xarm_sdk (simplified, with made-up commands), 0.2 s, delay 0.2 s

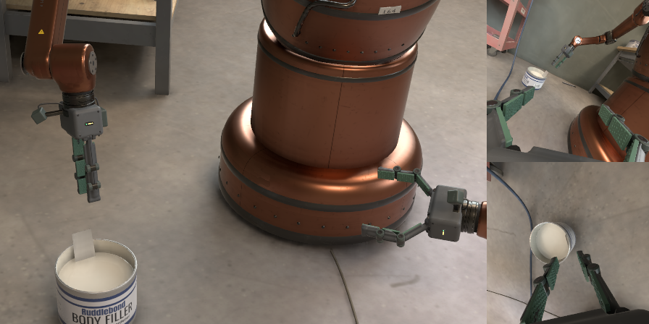R 415 -522 256, 23 11 -97, -81 -53 -26, 45. L 466 54 319, -30 -95 -11, -92 26 29, 138. Camera 1777 -224 1271, -83 1 -56, -4 100 7
right.set_servo_cartesian([415.5, -522.2, 256.3, -165.1, -1.9, -57.5])
right.set_gripper_position(278)
left.set_servo_cartesian([466.2, 54.3, 318.6, 111.4, -71.9, -38.1])
left.set_gripper_position(850)

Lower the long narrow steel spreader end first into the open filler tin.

right.set_servo_cartesian([407.8, -524.4, 300.9, -165.0, -1.6, -57.4])
right.set_gripper_position(367)
left.set_servo_cartesian([466.2, 54.5, 318.7, 111.7, -71.9, -38.4])
